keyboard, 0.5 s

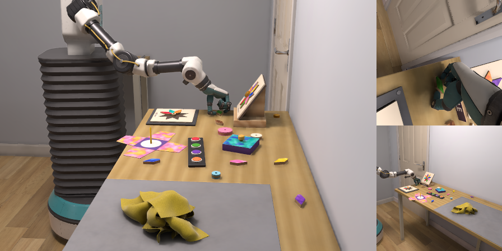R 128 574 1744, 17 94 -31, 88 0 48, 22, tips 17 21 106, 17 73 107, 7 43 74, -10 41 66, -22 39 59. Base. Camera 568, 0 33 94, 100 1 0

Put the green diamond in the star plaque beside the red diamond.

> x9 thumb 2 5 0 index 1 -8 1
